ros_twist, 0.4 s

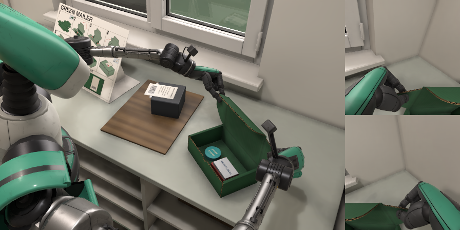R 645 -165 948, 13 71 -69, 98 -18 0, 0, tips 15 38 123, 17 49 125, 6 44 65, -10 41 58, -21 40 53. L 636 112 947, 16 -70 -70, -97 -23 1, 0, tips 15 -40 124, 17 -51 125, 6 -43 65, -10 -41 57, -21 -40 52. Base. Camera 136 -596 1618, 31 68 -66, 91 -41 1

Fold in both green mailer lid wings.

right_twist: {linear: {x: -0.003, y: 0.000, z: -0.002}, angular: {x: -0.02, y: 0.01, z: -0.13}}
right_gripper: {position: 0.000}
right_thumb: {thumb_x: 0.000, thumb_y: 0.000, thumb_z: 0.000}
right_index: {index_x: 0.000, index_y: 0.000, index_z: 0.000}
right_middle: {middle_x: 0.000, middle_y: 0.003, middle_z: -0.005}
right_ring: {ring_x: 0.000, ring_y: 0.000, ring_z: 0.000}
right_little: {little_x: 0.000, little_y: 0.001, little_z: -0.003}
left_twist: {linear: {x: -0.003, y: 0.000, z: -0.001}, angular: {x: 0.00, y: 0.00, z: 0.13}}
left_gripper: {position: 0.001}
left_thumb: {thumb_x: 0.000, thumb_y: 0.000, thumb_z: 0.000}
left_index: {index_x: 0.000, index_y: 0.000, index_z: 0.000}
left_middle: {middle_x: 0.001, middle_y: -0.003, middle_z: -0.004}
left_ring: {ring_x: -0.002, ring_y: -0.004, ring_z: -0.003}
left_little: {little_x: -0.001, little_y: -0.004, little_z: -0.004}
cmd_vel: {linear: {x: 0.000, y: 0.000}, angular: {z: 0.000}}
